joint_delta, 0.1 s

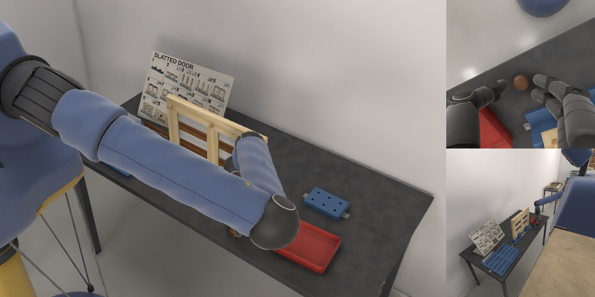R joints 33 71 -60 117 -74 -26 68, 491 -462 36, 0 0 -100, 49 87 0, 45, tips 0 -35 176, 15 33 178, -15 33 178. Torso joints 812. Base. Camera -453 -1115 1331, 62 46 -64, 60 -80 0

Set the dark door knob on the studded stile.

R489494496486519490485499t500501500m500500500 B500500500
